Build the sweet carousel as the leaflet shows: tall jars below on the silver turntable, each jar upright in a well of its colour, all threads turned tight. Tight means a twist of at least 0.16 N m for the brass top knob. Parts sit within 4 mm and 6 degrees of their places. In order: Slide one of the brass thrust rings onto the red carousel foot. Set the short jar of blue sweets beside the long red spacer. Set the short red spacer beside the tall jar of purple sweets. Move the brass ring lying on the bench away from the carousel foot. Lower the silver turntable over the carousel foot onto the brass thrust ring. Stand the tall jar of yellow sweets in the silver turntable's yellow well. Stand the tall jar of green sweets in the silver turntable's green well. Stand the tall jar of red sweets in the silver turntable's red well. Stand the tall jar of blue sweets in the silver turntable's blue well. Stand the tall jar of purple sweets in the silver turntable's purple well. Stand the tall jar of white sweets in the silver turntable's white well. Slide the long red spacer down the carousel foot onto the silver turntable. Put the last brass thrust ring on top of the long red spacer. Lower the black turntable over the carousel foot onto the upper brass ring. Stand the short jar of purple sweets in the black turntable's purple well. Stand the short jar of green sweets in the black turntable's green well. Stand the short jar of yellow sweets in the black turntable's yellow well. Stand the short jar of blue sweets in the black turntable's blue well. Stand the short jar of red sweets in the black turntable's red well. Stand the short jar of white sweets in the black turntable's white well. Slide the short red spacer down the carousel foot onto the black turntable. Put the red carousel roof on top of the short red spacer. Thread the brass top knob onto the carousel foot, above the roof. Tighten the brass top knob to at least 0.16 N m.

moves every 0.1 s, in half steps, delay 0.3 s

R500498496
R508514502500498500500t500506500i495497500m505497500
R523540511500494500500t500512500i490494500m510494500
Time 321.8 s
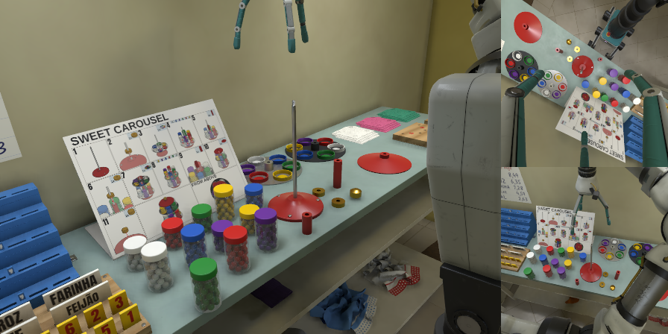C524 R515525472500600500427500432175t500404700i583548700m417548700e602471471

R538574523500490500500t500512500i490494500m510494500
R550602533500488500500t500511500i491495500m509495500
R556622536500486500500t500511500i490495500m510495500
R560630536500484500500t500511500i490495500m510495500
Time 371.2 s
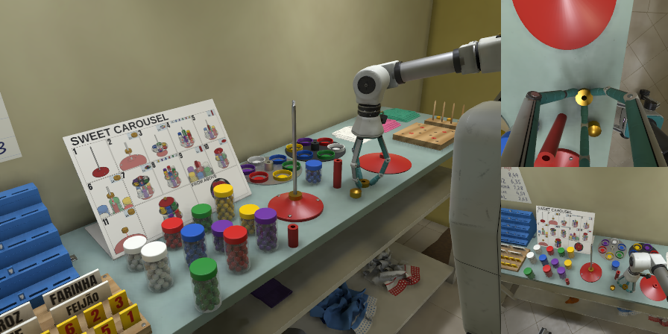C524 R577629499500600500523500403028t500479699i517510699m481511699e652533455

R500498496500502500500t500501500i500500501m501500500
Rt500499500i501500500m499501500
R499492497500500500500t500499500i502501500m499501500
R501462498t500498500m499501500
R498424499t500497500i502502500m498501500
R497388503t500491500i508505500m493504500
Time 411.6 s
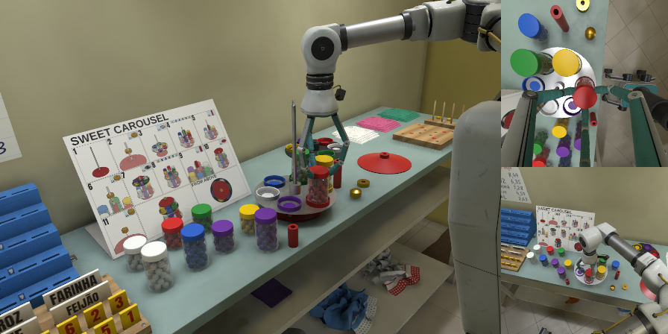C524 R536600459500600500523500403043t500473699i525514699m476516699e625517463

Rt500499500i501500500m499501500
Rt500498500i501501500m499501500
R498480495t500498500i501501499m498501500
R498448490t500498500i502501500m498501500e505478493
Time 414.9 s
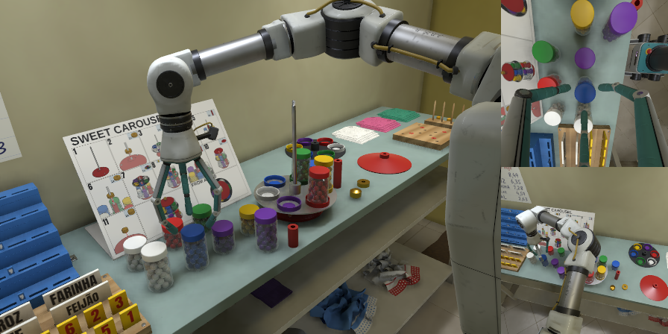C524 R463605418500600500523500403064t500461699i533519700m466519700e548517443

Rt500506500i495498500m505497500
Rt500506500i495498500m505497500
Rt500501500i495497500m501499500
Rt500503499i496498499m504497499
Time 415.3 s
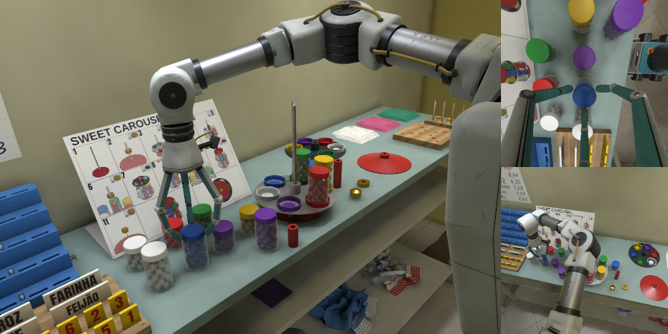C524 R463610418500600500523500403051t500468700i528516700m472516700e547519444

Rt500510497i488493496m512492496
Rt500517495i481489493m521488493
Rt500518495i479487493m523487492
R499492497
R500464496i479488493
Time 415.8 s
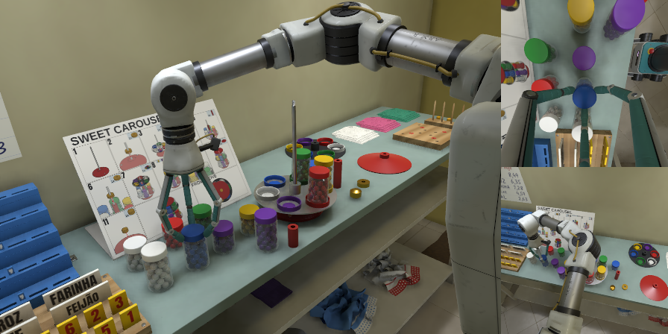C524 R464611418500600500523500403044t500472699i524514699m475515700e547520444

R499428497m522486493
R501392507
R504376521
R512386551
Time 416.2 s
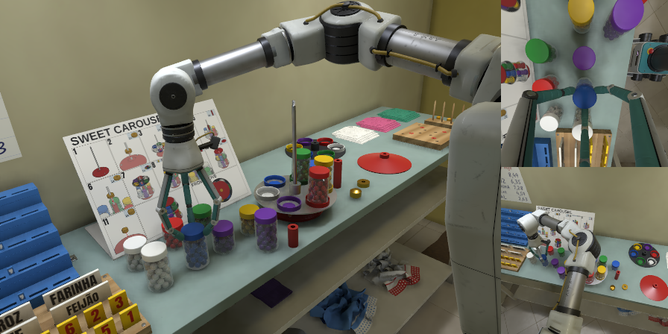C524 R463609417500600500523500403043t500473699i524514699m475515699e547519444

R520408583
R527440612
R531470628
R531488636
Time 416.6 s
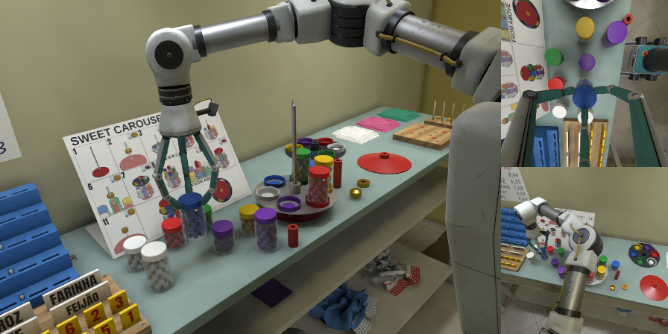C524 R464591422500600500523500403043t500473699i524514699m475515699e550512444

R532496639
R532498639501500498500e529516524
R532500639e523514517
R536498636e519516517
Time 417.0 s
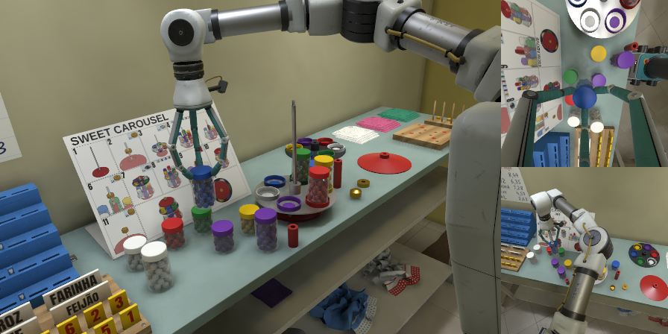C524 R469586442500600500523500403043t500473699i524514699m475515699e558511449

R542498632
R561498623
R583498609
R607498580
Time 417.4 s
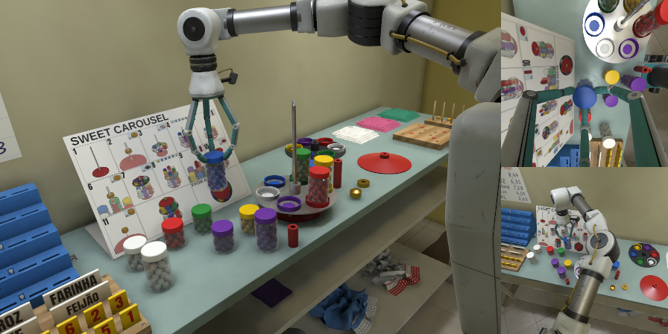C524 R474586464500600499523499403043t500473699i524514699m475515699e562513452

R624498555
R637498532
R636502519t500516496i478489493
R610522507
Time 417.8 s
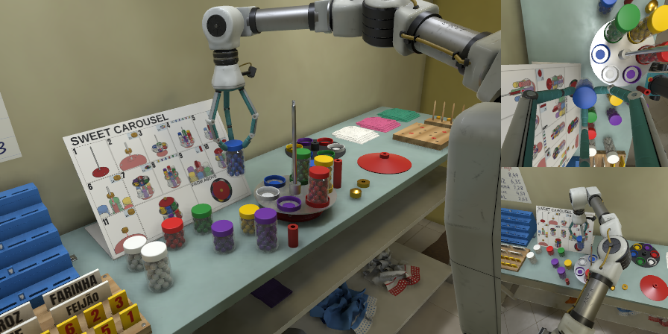C524 R487587481500600500523500403043t500473699i524514699m475515699e571514457

R574540502
R538540497
hold
hold
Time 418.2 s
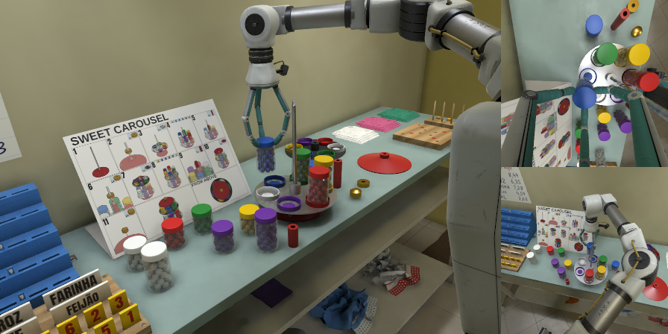C524 R507588485500600500523500403043t500473699i524514699m475515699e592514462

hold
hold
hold
R502504501
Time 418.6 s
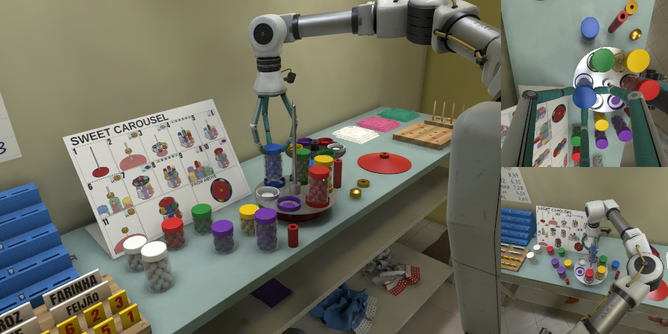C524 R510593485500600500523500403043t500473699i524514699m475515699e597516464

R503512503
R505520504e500506504
R504524502
R501524498
R499524497
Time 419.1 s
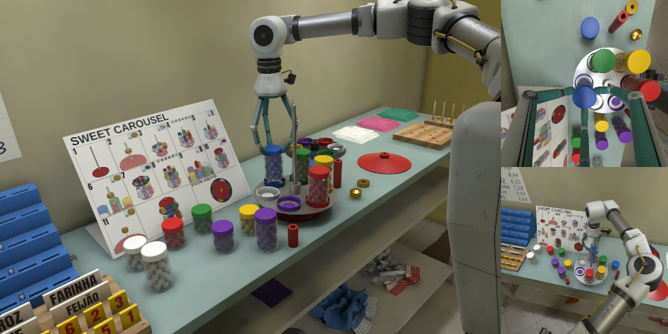C524 R510594486500600500523500403043t500473699i524514699m475515699e597516464

hold
R501508498
hold
hold
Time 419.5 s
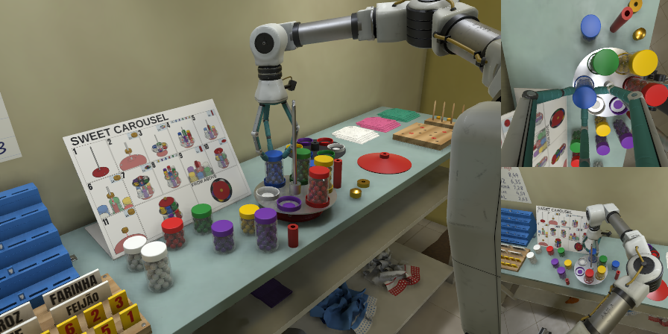C524 R510599486500600500523500403043t500473699i524514699m475515699e597517464

hold
hold
hold
R500500496500502500500t500512497i484491495m517490495
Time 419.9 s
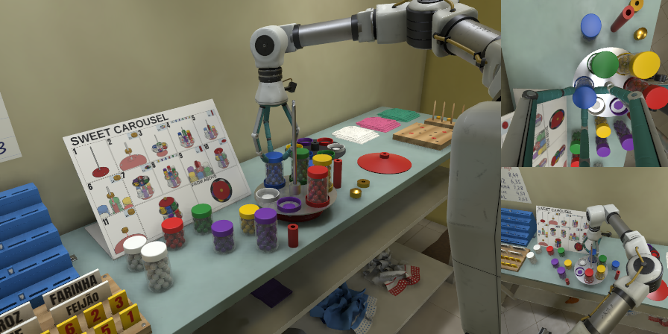C524 R511599486500600500523500403043t500473699i524514699m475515699e597518464

Rt500504499i494497499m506497499
Rt500499500i501500500m499500500
R497492497t500499500i501501500m499501500
R493462495t500498500i501501500m498501500
R481432494502498501500t500498500i501501500m498501500
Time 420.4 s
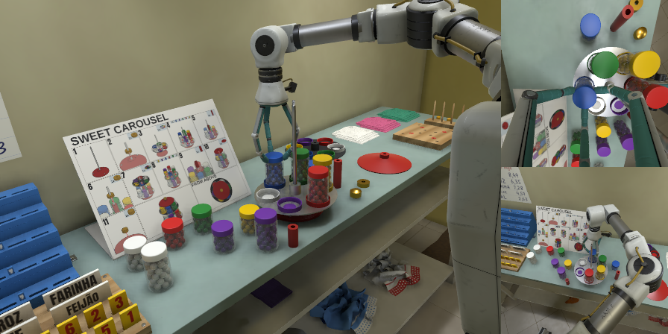C524 R511599486500600500522500403044t500472699i524514699m475515700e597518464

R446428485t500494500i505503500m495502500
R408448476t500491500i508504500m493504500
R375478471500500500500
R360496466
